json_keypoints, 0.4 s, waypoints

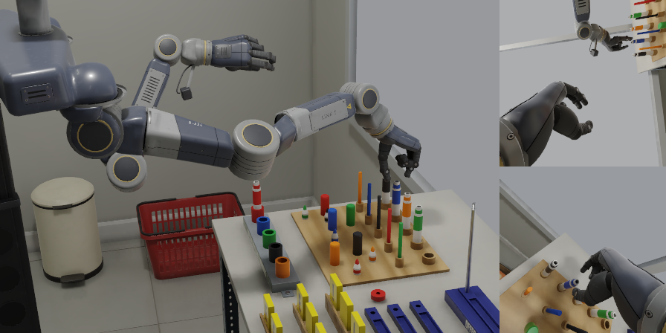R 760 -226 119, 0 0 -100, 100 -6 0, 22, tips 15 21 124, 15 73 126, 7 43 74, -10 40 66, -22 39 59. L 575 89 324, 88 25 -41, -40 85 -34, 33, tips 15 -22 124, 24 -71 125, 6 -71 125, -10 -40 66, -21 -39 59. Base. Camera -236 -1629 905, 37 83 -41, 91 -42 -4
{"right": {"points": [759.8, -226.7, 238.8, 738.7, -225.1, 118.9, 780.5, -227.7, 118.8], "thumb": [15.2, 21.1, 124.4], "index": [15.4, 72.9, 125.8], "middle": [6.5, 43.1, 74.3], "ring": [-9.5, 40.0, 65.9], "little": [-21.6, 39.2, 59.3]}, "left": {"points": [470.0, 59.7, 373.1, 564.6, 112.1, 314.6, 585.8, 66.6, 332.5], "thumb": [15.0, -22.4, 124.0], "index": [23.8, -70.5, 125.4], "middle": [5.8, -70.8, 125.3], "ring": [-9.5, -40.1, 66.4], "little": [-21.2, -39.0, 59.4]}, "base": [0.0, 0.0, 0.000]}

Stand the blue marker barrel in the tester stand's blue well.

{"right": {"points": [758.9, -227.3, 218.7, 742.5, -226.1, 98.7, 775.1, -228.2, 98.7], "thumb": [15.2, 26.1, 124.4], "index": [15.4, 64.6, 125.9], "middle": [6.5, 43.2, 74.1], "ring": [-9.5, 40.0, 66.1], "little": [-21.2, 39.0, 59.3]}, "left": {"points": [470.1, 59.8, 373.1, 564.7, 112.1, 314.6, 585.9, 66.8, 332.5], "thumb": [15.2, -22.3, 124.0], "middle": [5.8, -71.0, 125.4], "ring": [-9.6, -40.2, 66.6], "little": [-21.1, -39.4, 59.9]}, "base": [0.0, -0.2, 0.000]}
